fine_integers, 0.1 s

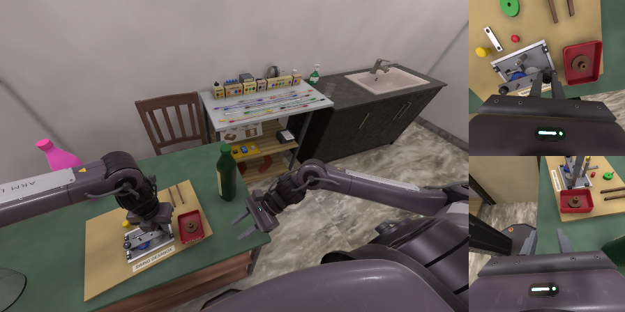R 321 -131 91, 1 77 -64, 100 -1 0, 40. L 431 93 79, 0 0 -100, -36 -93 0, 17. Base. Camera 128 -33 665, 62 -27 -73, -40 -92 0
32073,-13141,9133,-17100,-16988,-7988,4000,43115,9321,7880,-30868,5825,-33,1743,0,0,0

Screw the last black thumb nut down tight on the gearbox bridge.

32050,-13144,9135,-17100,-16992,-7989,4000,43031,9319,7623,-30874,5834,5,952,0,-1,-3
